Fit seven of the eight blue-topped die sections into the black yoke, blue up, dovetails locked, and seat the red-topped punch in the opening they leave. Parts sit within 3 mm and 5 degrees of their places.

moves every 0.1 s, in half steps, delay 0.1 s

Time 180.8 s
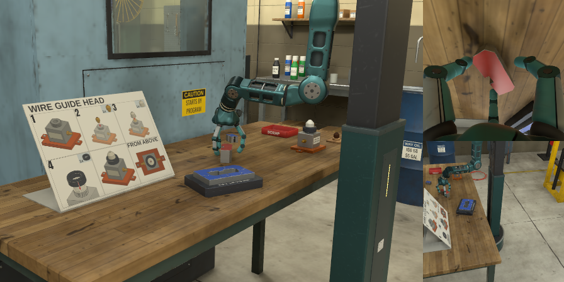C513 R516605662500600500543500410087t500448653i545526653m455526652e586544622

hold
Rt500505500i496498500m504497500
hold
Rt500505500i496498500
Rt500505500i496497500m504498500
Rt500505500i496497500m504498500
Rt500505500i496497500m504498500
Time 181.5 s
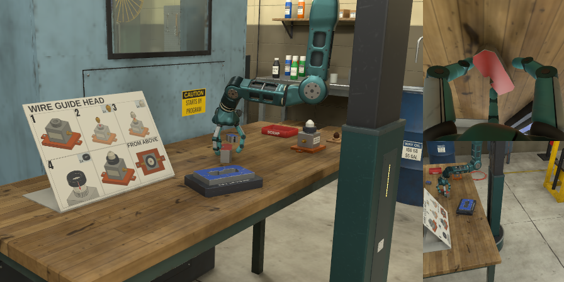C513 R516605662500600500543500410077t500453653i541524653m459524652e586544622

Rt500505500i496497500m504498500
Rt500505500i495497500m504497500
Rt500505500m504497500
Rt500506500i495497500m504497500
Rt500506500i495497500m499500500
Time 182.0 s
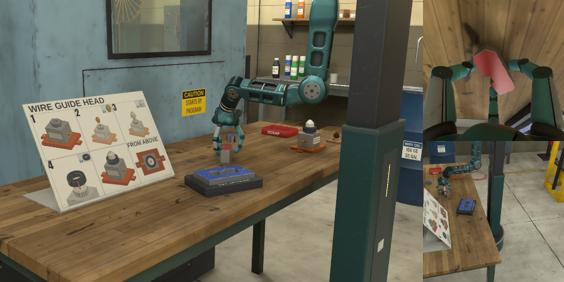C513 R516605662500600500543500410064t500460653i534520653m464521653e585544622

R502500498t500506500i495497500
Rt500507499i495497500m499501500
Rt500507499i498499500
Rt500507499i500500499
Rt500503499i498499499m501499500
